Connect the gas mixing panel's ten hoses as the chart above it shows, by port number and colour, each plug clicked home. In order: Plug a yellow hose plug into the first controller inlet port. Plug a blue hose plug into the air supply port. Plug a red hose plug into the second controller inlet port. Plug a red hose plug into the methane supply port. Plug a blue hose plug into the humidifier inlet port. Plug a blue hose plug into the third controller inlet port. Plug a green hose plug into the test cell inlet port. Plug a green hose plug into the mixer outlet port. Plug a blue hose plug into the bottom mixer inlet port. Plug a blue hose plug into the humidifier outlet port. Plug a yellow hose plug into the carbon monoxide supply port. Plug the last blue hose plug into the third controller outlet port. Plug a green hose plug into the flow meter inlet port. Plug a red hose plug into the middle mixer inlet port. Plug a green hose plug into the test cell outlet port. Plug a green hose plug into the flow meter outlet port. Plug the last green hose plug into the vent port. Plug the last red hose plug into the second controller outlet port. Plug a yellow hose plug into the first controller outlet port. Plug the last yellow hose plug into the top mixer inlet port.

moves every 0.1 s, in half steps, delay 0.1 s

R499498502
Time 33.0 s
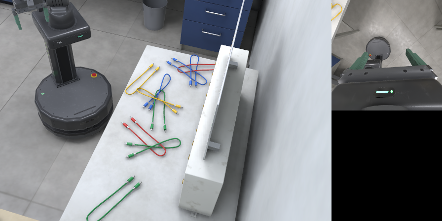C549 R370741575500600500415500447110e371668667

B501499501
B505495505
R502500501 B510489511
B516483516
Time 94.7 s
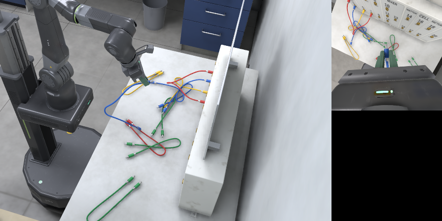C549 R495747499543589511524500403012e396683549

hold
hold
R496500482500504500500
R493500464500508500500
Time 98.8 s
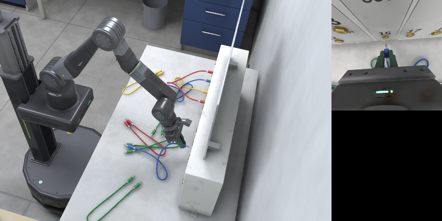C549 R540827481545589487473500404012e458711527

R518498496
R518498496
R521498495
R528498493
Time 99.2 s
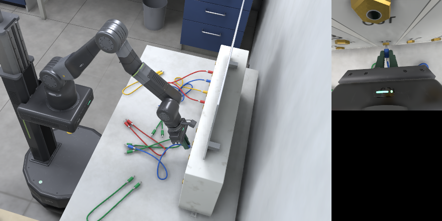C549 R544827480544589487472500404012e460713526

R526498492
R525498494
hold
R517498495
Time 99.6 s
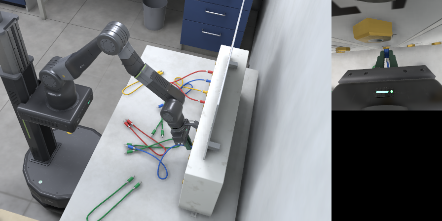C549 R546827479542590488472500404012e462715526

hold
R514498496
R507498498
R497498501
R495498502
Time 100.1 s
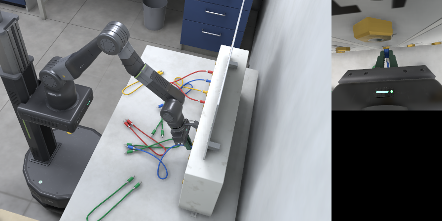C549 R546827479543590488472500404012e462715526

R495498502
hold
hold
R495498502500500500514
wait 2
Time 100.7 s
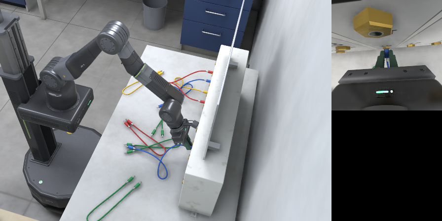C549 R546827479545589487472500404012e461714526

hold
hold
hold
R496492501
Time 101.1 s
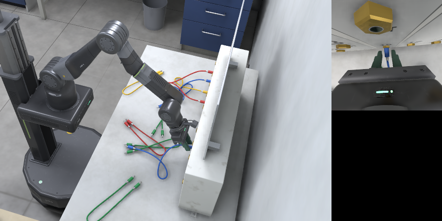C549 R546827479544589487472500404026e461714526

R488476504500498500500
R478460516500486500500
R465452532500468500500
R457454551501452503500
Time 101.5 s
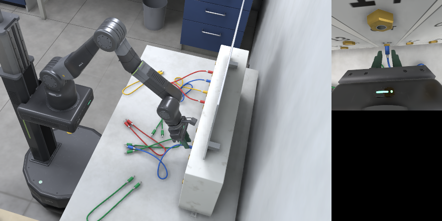C549 R543822481545589489477500403026e457710527

R452462570501440503500
R454472584499434502500
R453480592499432502500
R455488594501432503500
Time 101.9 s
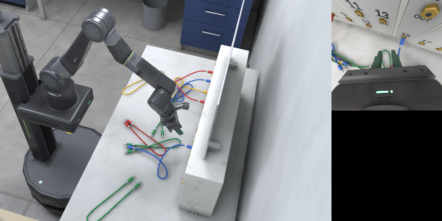C549 R534814495545589508519499402026e447702530

R454496596501432503500
R455500599499432504500
R457504599499432504500
R457506599499432502500
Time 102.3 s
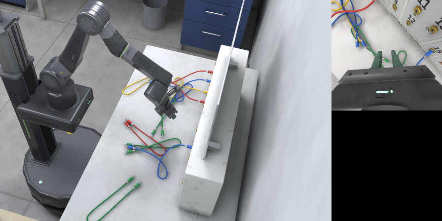C549 R524813516534590528565499424026e443698535

R458510598499432502500
R458512598499432502500
R460516596499432502500
R461516594499432502500
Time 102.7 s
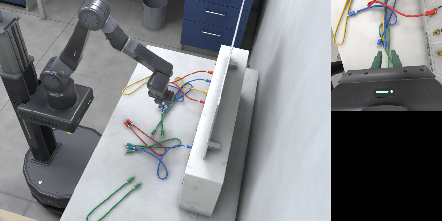C549 R516815538514591539594500466026e444698542

R463516593500434500500
R465518589498434499500
R465520588498434499500
R469520584498434499500
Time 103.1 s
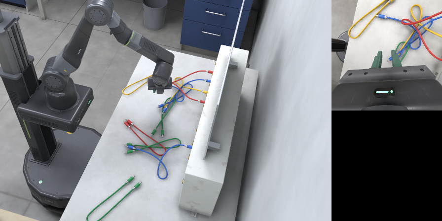C549 R507820561491592539597500524026e448700554

R474520582498434499500
R477522579500434500500
R478524575500434500500
R482522570499434497500
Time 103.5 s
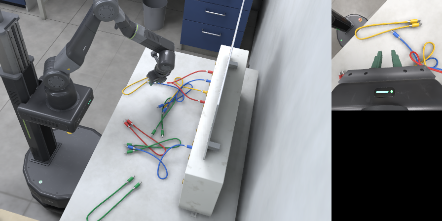C549 R503824577475592530577500564026e452703563

R489520564499434497500
R493520551500440500500
R502518537501448498500
R505512523501458498500
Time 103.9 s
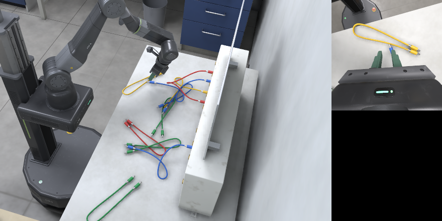C549 R500829591464592514537501593026e456709576

R505508510501470498500
R506502502501484498500
R503500499500494500500
hold
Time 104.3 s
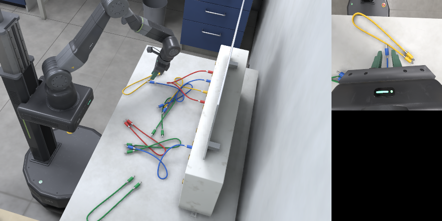C549 R502831594463593505514500599026e458712581

hold
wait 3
R497498497
hold
R497496497
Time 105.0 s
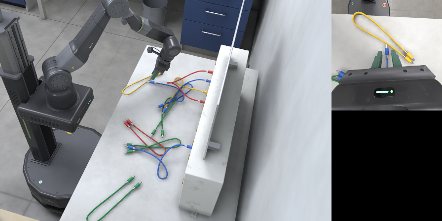C549 R502831594463593505513500599026e458712581

hold
hold
R496514499500502500500
R496530501
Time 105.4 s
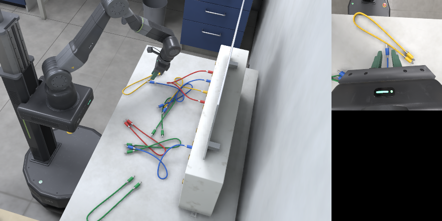C549 R502831594463593505513500599026e458712581

R496538499500502500500
R496538499
R496532499
R498522499
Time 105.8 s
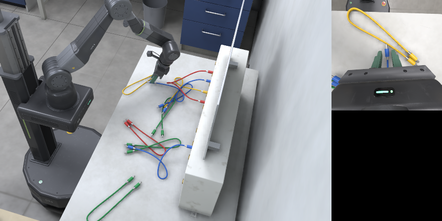C549 R501839594462592505514500599026e461716582

R498512499
hold
hold
R499498497501500498474
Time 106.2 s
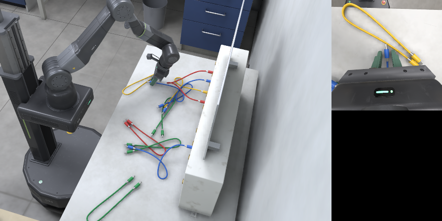C549 R501843594462593505514500599026e463718583

hold
R498498499
hold
hold
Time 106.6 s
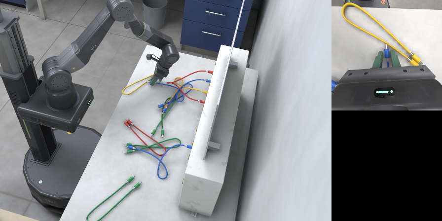C549 R501843594463593505514500599013e463717583

hold
hold
hold
R498480499500502500500
R496460499500506500500
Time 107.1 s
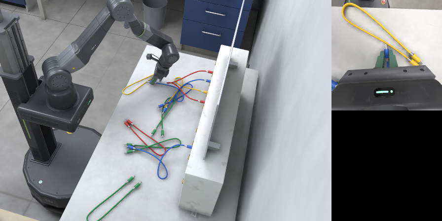C549 R501842594463593505515500599012e463717583

R491436497500520500500
R487420494500538500500
R492418487500554500500
R499426478499564502500
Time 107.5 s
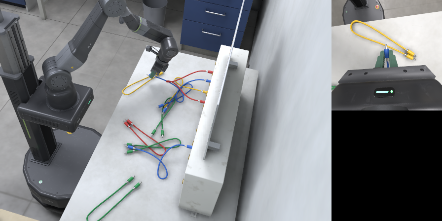C549 R500827593466593513535500594012e455709578

R510440472501566503500
R516454467502566501500
R519466464500568500500
R522474461498568499500
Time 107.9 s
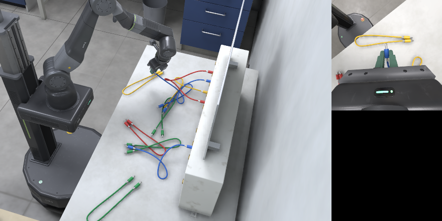C549 R503815586478593531581500559012e446699566

R527482459498566499500
R530486455501566498500
R533492454501568498500
R533496452498568499500
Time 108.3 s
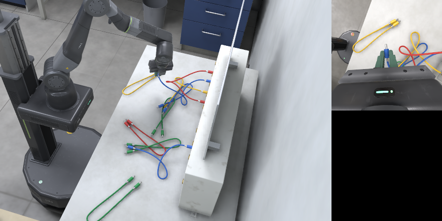C549 R510812576496593538599500510012e442696559

R536500451498568499500
R539502450500568500500
R539506450500566500500
R539510448498566499500
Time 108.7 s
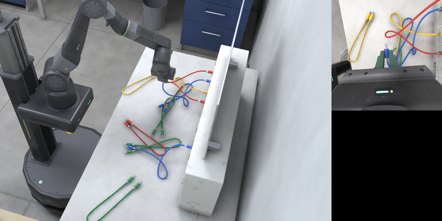C549 R519813565515593535591501460012e441696555

R542512447499568497500
R544514445499568497500
R544516445500568500500
R546518446500568500500
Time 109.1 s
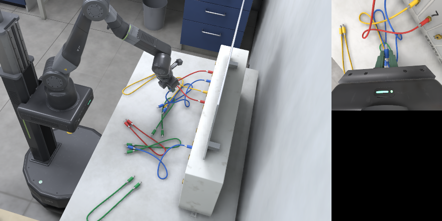C549 R528816555529593524564500423012e443697554

R548520447498568499500
R548522447498568499500
R550526447498568499500
R551528450499566497500
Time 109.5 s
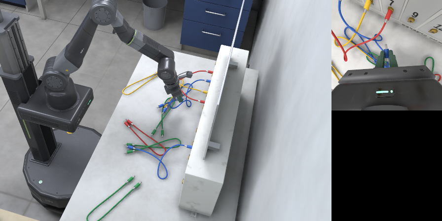C549 R540822541537593504511500401012e453703554

R550526458499560497500
R547522468498550499500
R542512476500530500500
R532504486
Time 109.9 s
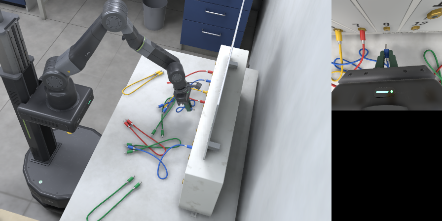C549 R551827534536593491475500403012e462711554

R517500493501502498500
R505498498
hold
hold
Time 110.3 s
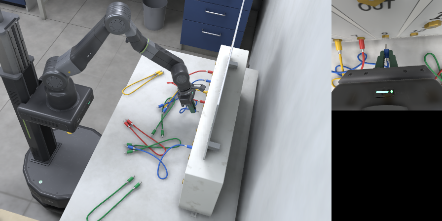C549 R553827533536593491474501403012e464712553

R510500497
R519498494498502499500
R522498493
R519498494
R519498494
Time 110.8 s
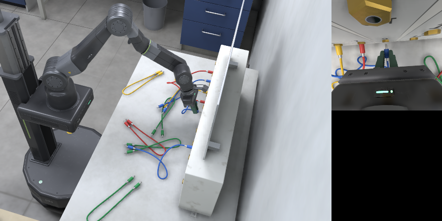C549 R557827532536593490473500404012e466714553

R522498493
R526498492
R526498492
hold
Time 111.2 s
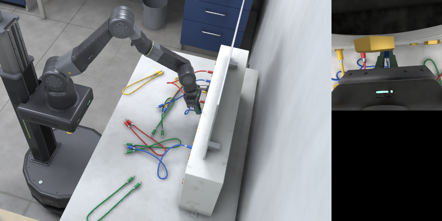C549 R560827531535593490473500404012e468716553

R517498495
hold
hold
R505498498
R496498501
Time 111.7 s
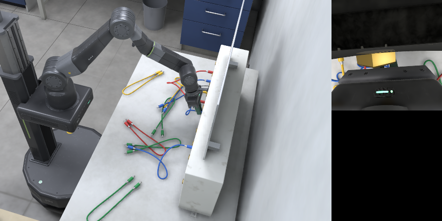C549 R561827531534593490473500404012e469717552

R494498500
R494498500
hold
hold
R494498500500500500514
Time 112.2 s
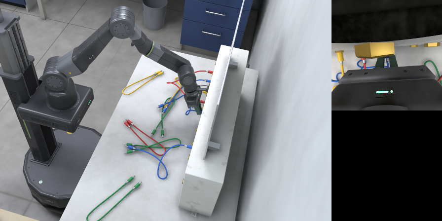C549 R561827531537592490474500404012e468716553

hold
hold
R494498500
hold
hold
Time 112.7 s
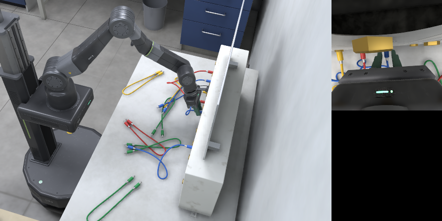C549 R560827531537592490474500404026e468716553

R496492501
R490478503
R480468497500510500500
R468470489500526500500
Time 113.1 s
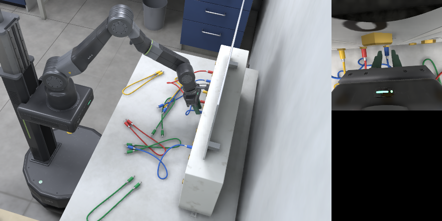C549 R559824531537592489472500404026e466714553

R453472477500542500500
R437472468500554500500
R425472459500558500500
R418478455500560500500
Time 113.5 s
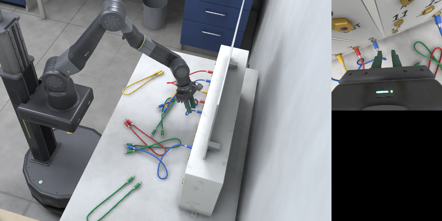C549 R548818526531592478442500419026e459708553

R416488454500562500500
R418498457500562500500
R421512458500562500500
R423526459499560502500
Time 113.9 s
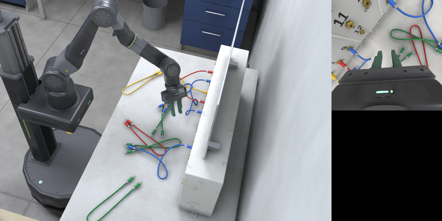C549 R530816516518593466411500454026e452702552

R433542466501554503500
R451554477500544500500
R469554485500530500500
R485542495500518500500
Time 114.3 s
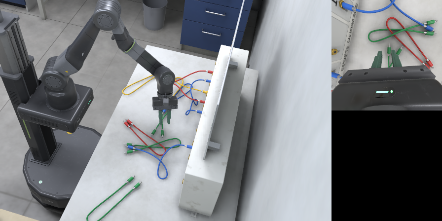C549 R517828509503593463400500492026e456705549

R492524499500510500500
R496508501
hold
hold
R497514501500502500500
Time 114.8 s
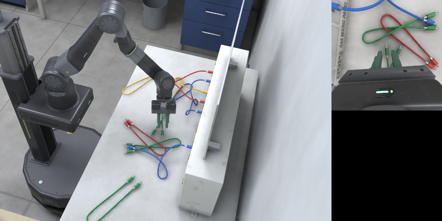C549 R516831509501593463400500496026e458707548

R499530502500506500500
R499540502
R497538501500504500500
R497532501
